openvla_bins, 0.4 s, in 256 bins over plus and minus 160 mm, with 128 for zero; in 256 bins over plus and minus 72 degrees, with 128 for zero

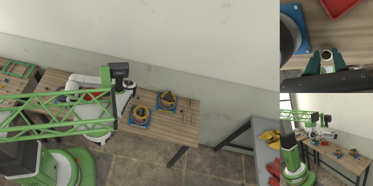R -422 98 1405, -10 54 84, 99 15 2, 35. Base. Camera 1313, 10 -53 -84

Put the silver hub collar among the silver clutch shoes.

130 125 122 128 128 128 72 128 128 128
